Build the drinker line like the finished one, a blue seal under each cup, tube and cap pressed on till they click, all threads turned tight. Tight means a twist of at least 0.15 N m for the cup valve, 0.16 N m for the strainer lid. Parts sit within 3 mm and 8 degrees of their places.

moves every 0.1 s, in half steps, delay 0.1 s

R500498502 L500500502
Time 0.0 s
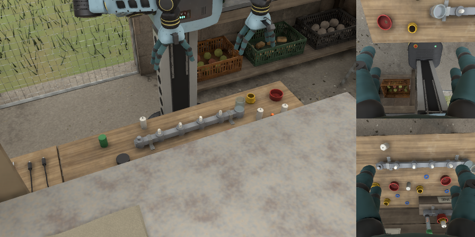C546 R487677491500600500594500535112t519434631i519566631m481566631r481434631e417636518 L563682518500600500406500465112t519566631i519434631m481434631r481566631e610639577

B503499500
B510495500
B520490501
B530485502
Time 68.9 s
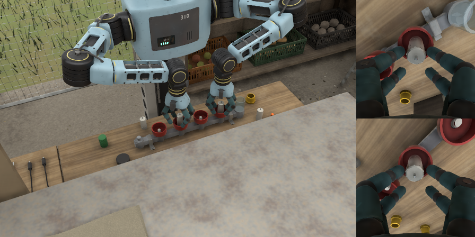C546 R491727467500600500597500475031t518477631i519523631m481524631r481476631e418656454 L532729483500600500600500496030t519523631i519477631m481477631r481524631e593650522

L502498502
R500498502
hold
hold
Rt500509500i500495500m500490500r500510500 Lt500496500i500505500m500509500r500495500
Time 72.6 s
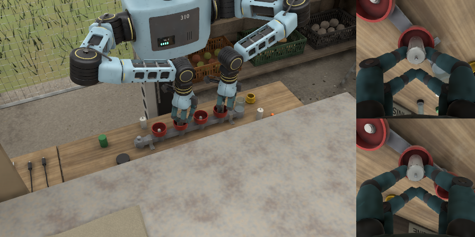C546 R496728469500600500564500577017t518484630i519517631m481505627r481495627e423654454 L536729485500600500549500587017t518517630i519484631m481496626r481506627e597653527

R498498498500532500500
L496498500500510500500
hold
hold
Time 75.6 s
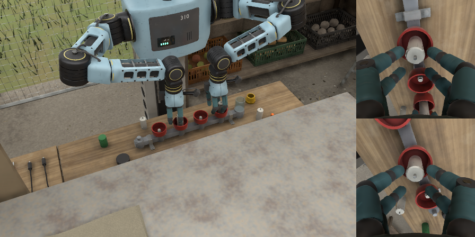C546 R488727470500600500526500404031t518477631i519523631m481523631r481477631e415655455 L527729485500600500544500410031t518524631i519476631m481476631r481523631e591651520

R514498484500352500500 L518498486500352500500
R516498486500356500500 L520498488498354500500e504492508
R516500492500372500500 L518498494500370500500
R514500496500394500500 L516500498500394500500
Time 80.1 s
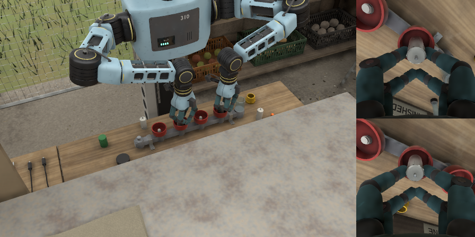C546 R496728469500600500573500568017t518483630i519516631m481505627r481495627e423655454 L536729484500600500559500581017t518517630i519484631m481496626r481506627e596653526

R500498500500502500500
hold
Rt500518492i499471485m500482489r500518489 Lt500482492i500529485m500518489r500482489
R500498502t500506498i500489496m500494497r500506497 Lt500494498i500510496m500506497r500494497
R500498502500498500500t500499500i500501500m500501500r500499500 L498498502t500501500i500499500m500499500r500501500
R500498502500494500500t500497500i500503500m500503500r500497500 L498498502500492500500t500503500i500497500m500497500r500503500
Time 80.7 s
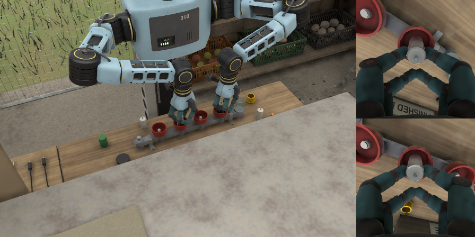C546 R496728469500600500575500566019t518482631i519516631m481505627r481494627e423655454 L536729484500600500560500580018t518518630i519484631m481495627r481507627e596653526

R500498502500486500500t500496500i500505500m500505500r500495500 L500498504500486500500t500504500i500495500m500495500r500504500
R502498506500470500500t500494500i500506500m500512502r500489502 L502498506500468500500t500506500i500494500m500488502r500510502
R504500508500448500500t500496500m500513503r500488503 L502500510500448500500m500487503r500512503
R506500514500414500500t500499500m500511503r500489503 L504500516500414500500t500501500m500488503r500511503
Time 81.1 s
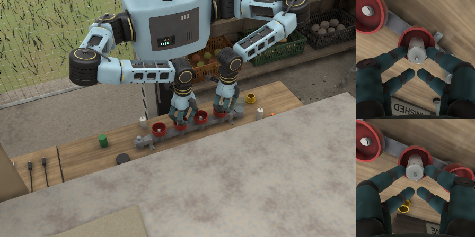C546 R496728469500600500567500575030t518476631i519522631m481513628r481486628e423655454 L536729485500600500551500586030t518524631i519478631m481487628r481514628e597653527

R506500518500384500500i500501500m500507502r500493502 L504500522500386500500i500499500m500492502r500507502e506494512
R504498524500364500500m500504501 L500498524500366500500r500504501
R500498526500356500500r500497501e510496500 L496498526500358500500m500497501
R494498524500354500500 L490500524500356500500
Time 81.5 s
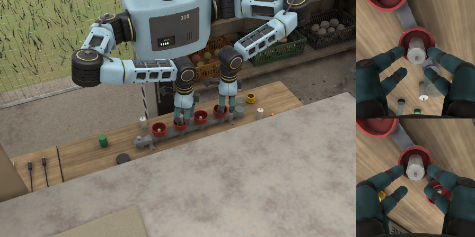C546 R497728472500600500505500600031t518476631i519524631m481522631r481478631e425656454 L537729488500600500486500599031t518524631i519476631m481478630r481522630e598652529

R488500522500354498500m500501500 L486500522500356500500
R484500518500354498500 L482500518500354500500
R482500516500356500500 L478498514500354500500e492498488
R478500512500356500500 L476498510500356500500e492494486
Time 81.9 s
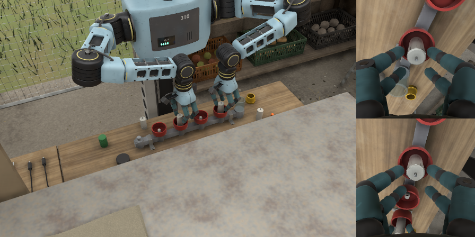C546 R496728475500600500426500567031t518476631i519524631m481523631r481477631e424656454 L534729491500600500415500553031t518524631i519476631m481477631r481523631e597653528

R478498508500354500500 L476498504500356500500e488494482
R476498504500354500500 L476500500500356500500e488500480
R476498498500354500500 L476500494500354500500e486500478
R478500494500354500500 L478500490500354500500e482498476
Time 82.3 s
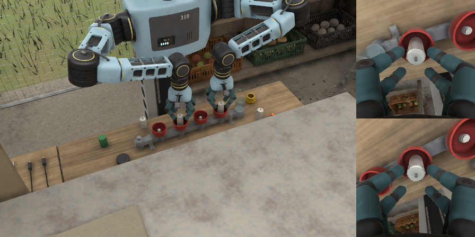C546 R492728476500600500401500487031t518476631i519524631m481523631r481477631e420656454 L530729492500600500405500470031t518524631i519476631m481477631r481523631e595652525

R480500488500354500500 L480500486500354500500
R484500484500354500500e482496504 L486498482498356500500
R488500482500354500500 L490498480498356500500
R492498480500354500500 L496498478498356500500
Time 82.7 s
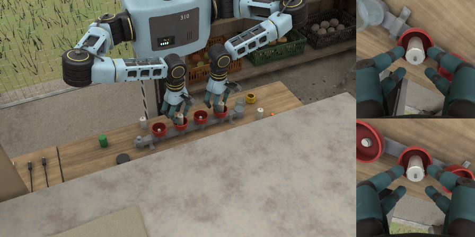C546 R489728474500600500446500416031t518476631i519524631m481523631r481477631e417655455 L527729489500600500462500408031t518524631i519476631m481477631r481523631e592652522

R496498480500354500500 L500500478500356500500e492498490
R502498480500354500500 L506500480500356500500e494496494
R506500482500358500500 L510498480500358500500e498496498
R510500484500374500500 L512498486500374500500e502498502
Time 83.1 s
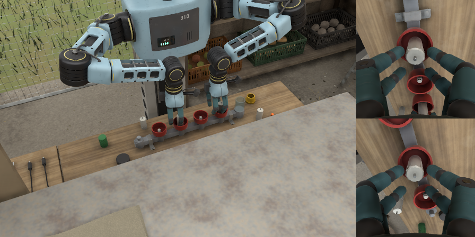C546 R488728470500600500530500405031t518476631i519524631m481523631r481477631e415656455 L528729485500600500545500411031t518524631i519476631m481477631r481523631e591651520

R510500488500396500500 L512498490500398500500e504498504
R508498494500434500500 L508500496500436500500
L502500498498468500500
R500498502498490498500
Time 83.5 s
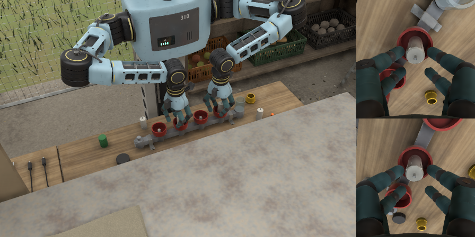C546 R490728468499600500577501436031t518476631i519524631m481523631r481477631e417656455 L529729483500600500586500449031t518524631i519476631m481477631r481523631e592651521

hold
hold
hold
Rt500505500i500495500m500496500r500505500 Lt500495500i500505500m500505500r500496500
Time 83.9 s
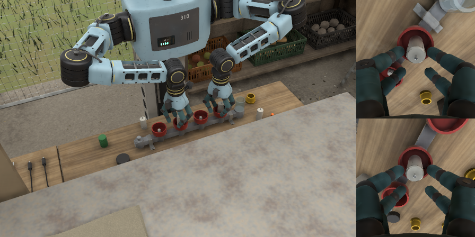C546 R490728468500600500578499438031t518476631i519524631m481523631r481477631e416656455 L529729483500600499587500451031t518524631i519476631m481477631r481523631e592651521

R500500500500502500500t500510500 L500498502500502500500t500490500
Rt500504500i500495500m500496500r500505500 Lt500494500i500505500m500505500
R498500502500504500500t500499500i500495500m500496500r500506500 L500498502500504500500t500499500i500505500m500505500r500496500
R498500502500506500500i500495500m500496501r500505500 L498500504500506500500t501502500i500505500m500505500
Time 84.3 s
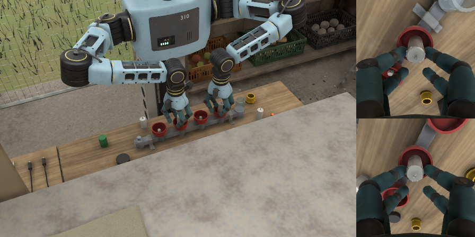C546 R490728468500600500577500437022t518480631i519518631m481519631r481482631e416656455 L529729483500600499586500450021t518518631i519481631m481482631r481519631e592651521

R498500502500512500500m500496501 L498500504500512500500i500499500r500496501
R496500506500528500500t500507498i500490496m500492497r500509496 L496500506500528500500t500499500i500502499m500501500r500500501
R494500508500552500500t500520492i500471485m500474486r500527485 L494500508500550500500t500485495i500522491m500519491r500482492
R492500514500586500500t500531484i500457469m500461471r500540470e496498500 L490500512500586500500t500473487i500539476m500535477r500465477
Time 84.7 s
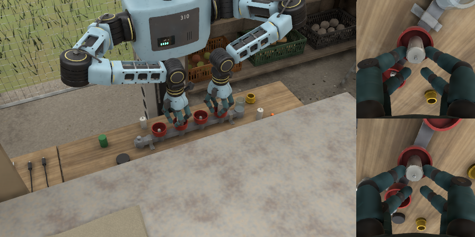C546 R489728469500600500567500426018t518481630i519516631m481508628r481494627e416656455 L529729484500600500578500437019t519518631i519482631m481489630r481513630e592651521

R490498518500616500500t500533480i500455463m500464470r500535469e500492502 L488500518500616500500t500467480i500547463m500541466r500459466
R492498524500636500500i500455464m500466472r500533472 L490498522500636500500t500470482i500544467m500530475r500469475
R496498526500644500500t501532482 L494498526500642500500t500471484i500543469m500529477r500470477e502500504
R502498526500648500500i500455463 L500498526500646500500i500543470m500529478r500470478e506498508
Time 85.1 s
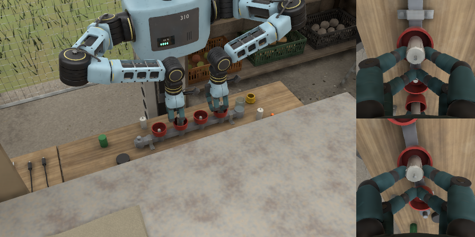C546 R488728472500600499499499400016t518483630i519515631m481506627r481497626e416655455 L527729487500600500515500401016t519516630i519483631m481496626r481506627e592652521

R508498526502648500500i500454463 L506498526500646500500m500528478r500471478e506498510
R514498524502648500500 L510498524498646500500t500472485m500528479r500471479e512500516
R518498520500648498500 L516498520498646500500t500473485i500542471e512498518
R522498516500646498500 L520498516498646500500
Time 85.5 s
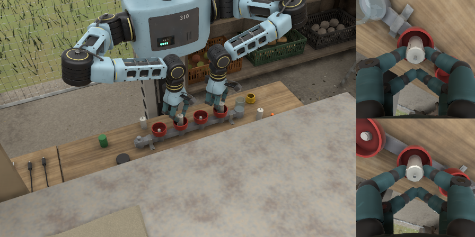C546 R489728475500600500422500438016t519483630i519515631m481506627r481497626e419655454 L528730491500600500434500425016t519516630i519483631m481496626r481506627e594652523

R524498512500646498500 L522498512498646500500t500473486i500542472m500527480r500472480
R526498506500646498500i500455464 L524498506498646500500
R526498500500648500500e526496498 L526498500500646500500
R526498494500648500500 L524498494500646500500t500474486i500541472
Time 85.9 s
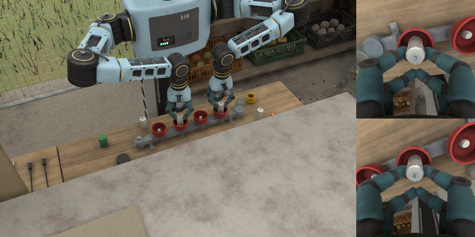C546 R493728477499600500402500521016t519483630i519515631m481506627r481497626e423656454 L532730493500600500400500503017t519516630i519483631m481496626r481506627e597653527

R524498490500648498500 L524498490498646500500i500541473m500526481e506496514
R520498484498646498500 L520498484498644500500
R516496482498644498500 L516498482498642500500i500541472
R512496482498628498500 L512498480500626500500
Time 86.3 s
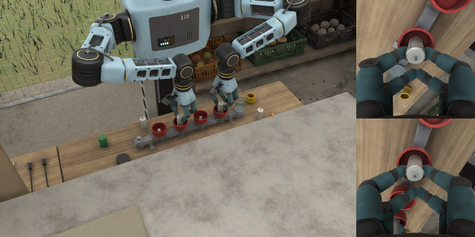C546 R496728474499600500453500589016t519483630i519515631m481506627r481497626e425656454 L536730491500600500437500578017t518516630i519484631m481496626r481506627e598652529

R508498484500604498500 L506498482500604500500
R504496490500566498500 L502498488500566500500
Lt500473486i500541472m500527480
hold
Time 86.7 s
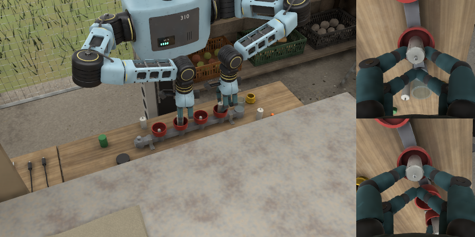C546 R497728472500600501498499600016t518483630i519515631m481506627r481497626e425656454 L537730489500600500480500598017t519516630i519484631m481496626r481506627e598653529

hold
R502498500498502500500
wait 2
R502496500t500525488i500463476m500473481r500526481 L496496498t499479490i500533481m500521486r500478486
R502494500t500509497i500486494m500490495r500510495 Lt500492497i500512495m500508496r500492496
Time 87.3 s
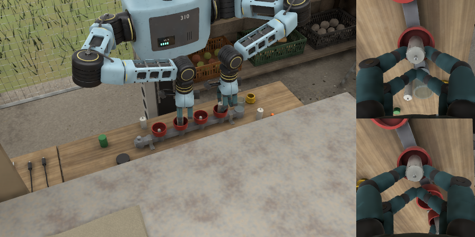C546 R497728472500600500500500600017t518482630i519515631m481506627r481497626e425656454 L537730489500600500480500598017t520517630i519484631m481496626r481506627e598653529

Rt500499500i500501500m500501500r500499500 L496494498t500501500i500499500m500499500r500501500
R502490500t500497500i500503500m500503500r500497500 L496490500t500503500i500497500m500497500r500503500
R502478500t500495500i500504500m500504500r500495500 L498476500t500504500i500495500m500495500r500504500
R500464502500496500500t500492501i500508500m500512502r500486503 L502460502498496500500t499508500i500492500m500486503r500512502
R496446508500482500500t501495501i500508500m500513503r500484504 L516438508500482500500t499508500m500484503r500514503e513474530
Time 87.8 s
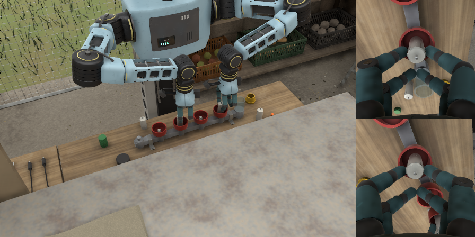C546 R497726472500600500500500600026t518478630i519520631m481510627r481492627e425655454 L537727488500600500481500598026t520522630i519480631m481492627r481510627e598652529

R496436518500460500500t501498501i500505500m500512503r500486504 L536426513500460500500t499503500i500496500m500486503r500512503e519470550
R495452530500434500500m500508502r500491502 L562440521500430500500m500491502r500508502e531480573
R495476540500410500500r500495501 L586466527500406500500e536498589
R493500544500398500500r500497500 L601490530500392500500t500499501
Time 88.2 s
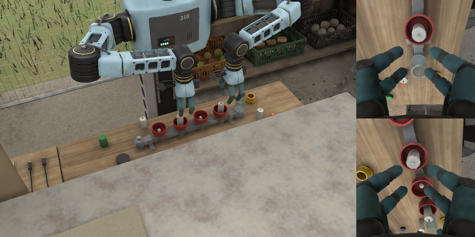C546 R497717475500600500474500596035t519474631i519526631m481523631r481477631e424651454 L544717490500600499455501589036t519526630i519475631m481477630r481523631e603648541

R493510546500392502500e514504498 L605502530502386500500
R493516546500392502500m500501500e518506498 L605508530502384500500m500499500r500501500
R491518546500392500500r500499500e520506500 L605512532502384500500
R491522548500392500500 L605514532500384498500
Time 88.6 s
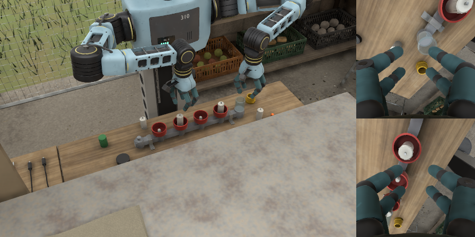C546 R496719483500600500421500561035t519474631i519526631m481525631r481475631e427652454 L562717495499600500409499541035t519526631i519475631m481475631r481525631e608653559

R491522546500392500500 L607514532500384498500
R491524546500392500500 L607516532502384498500
R491524546500392500500 L607518530502384498500
R491526544500394500500 L603520530502386498500
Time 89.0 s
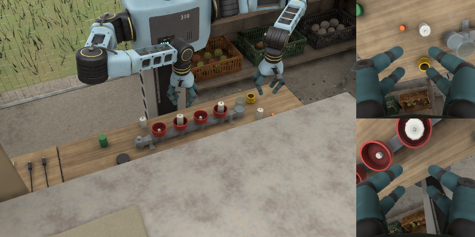C546 R495723491500600499400500501035t519474631i519526631m481525631r481475631e430655453 L581719500499600499404499473035t519526631i519475631m481475631r481525631e608660573

R491526544502396500500 L599518530502390498500
R493524538502410500500 L589516528502402498500
R493518532500424500500e522504502 L574514523502418498500
R494514524500446500500e516500500 L552510517500440498500
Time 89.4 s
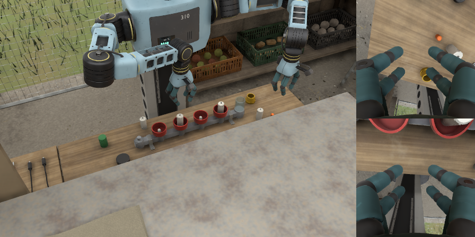C546 R494727498500600500417500445035t519474631i519526631m481525631r481475631e434657453 L597722505499600500438499422035t519526631i519475631m481475631r481525631e607664581

R494508516500464500500 L534506509500460498500
L516502506
R496502504500492498500
L498500502500498498500
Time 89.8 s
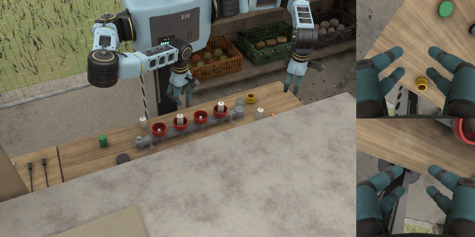C546 R493729501500600500430499429035t519474631i519526631m481525631r481475631e436657453 L604724506499600500458499409035t519526631i519475631m481475631r481525631e606664583

hold
hold
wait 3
L496496500
hold
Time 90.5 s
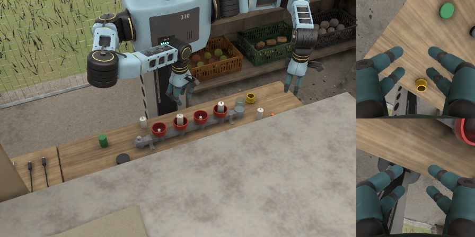C546 R493729501500600500431500428035t519474631i519526631m481525631r481475631e436657453 L604724506500600500458500409035t519526631i519475631m481475631r481525631e606664583

hold
hold
B500499500
B500492500
B500479500
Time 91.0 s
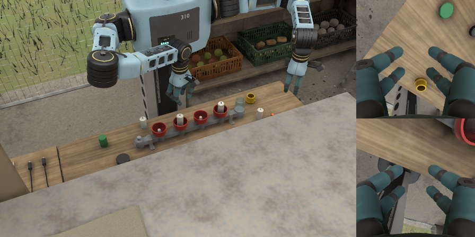C546 R493729501500600500431500428035t519474631i519526631m481525631r481475631e435657453 L603724506500600499458499409035t519526631i519475631m481475631r481525631e605664583

B500463500
B500451500
B500444501
B500442501
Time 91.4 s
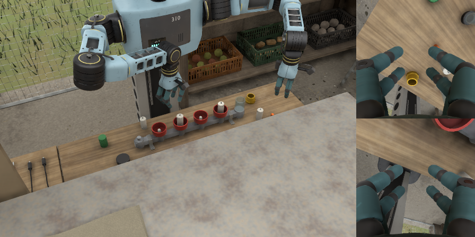C546 R477729494500600500431500428035t519474631i519526631m481525631r481475631e416657446 L587723500500600500458500409035t519526631i519475631m481475631r481525631e588664575

B500444501
B500451500
B500462500
B500475500
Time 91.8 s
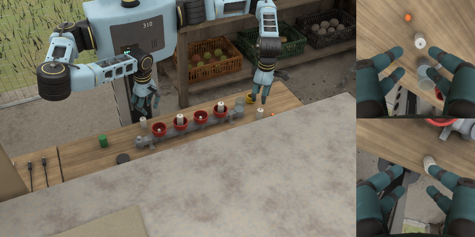C546 R456729486501600500431500428035t519474631i519526631m481525631r481475631e397657438 L566723492500600500458500409035t519526631i519475631m481475631r481525631e568664568

R502498504500500502500
hold
hold
R502500502
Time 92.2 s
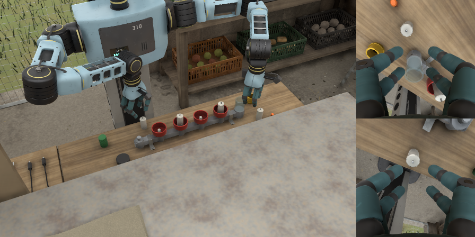C546 R452729485500600500431500428035t519474631i519526631m481525631r481475631e395657437 L563724491500600500458500409035t519526631i519475631m481475631r481525631e565664567

hold
hold
hold
L500500502
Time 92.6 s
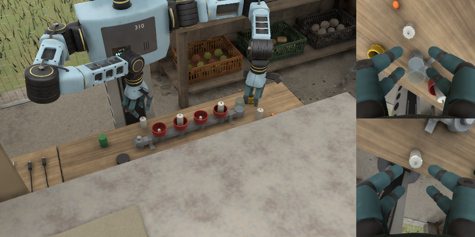C546 R452729484500600500431500428035t519474631i519526631m481525631r481475631e395657437 L562723490500600500458500409035t519526631i519475631m481475631r481525631e565664567

hold
hold
hold
L498500500
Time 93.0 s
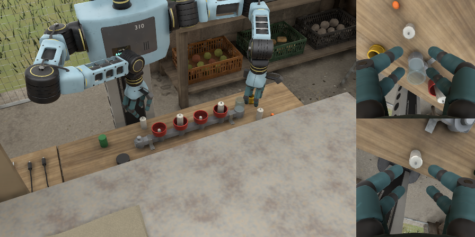C546 R453729485500600500431500428035t519474631i519526631m481525631r481475631e395657437 L563724491500600500458499409035t519526631i519475631m481475631r481525631e565664567

R498506502 L502508502
R498516502 L508520506
R496530502 L514540508
R496540500 L518558510
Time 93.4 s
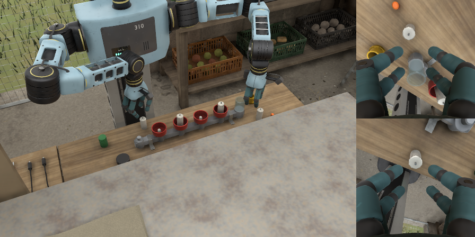C546 R452730485500600500431500428035t519474631i519526631m481525631r481475631e396658437 L564726491500600500458500409035t519526631i519475631m481475631r481525631e565665568

R496544500 L518564508
R498540500 L514560508
R498530502 L508544504
R498520502 L502528504
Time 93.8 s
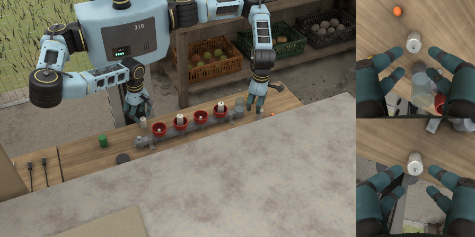C546 R452738485500600500431500428035t519474631i519526631m481525631r481475631e397662437 L567737492500600500458500409035t519526631i519475631m481475631r481525631e565665567

L498514502
hold
hold
hold
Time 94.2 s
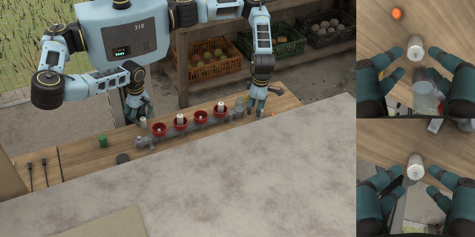C546 R452740485500600500431500428035t519474631i519526631m481525631r481475631e397663437 L567740492500600500458500409035t519526631i519475631m481475631r481525631e566665567

Rt500507500i500494500m500494500r500506500 Lt500493499i500506500m500505500r500494500
Rt500504499i500497499m500497499r500503499 Lt500496500i500503500m500502500r500497500
Rt500509497i500486496m500487496r500513496 Lt500491498i500513497m500513497r500487497
Rt500505500i500495500m500496500r500504500 Lt500495500i500505500m500504500r500495500
Rt500503501 Lt500496501m500503501
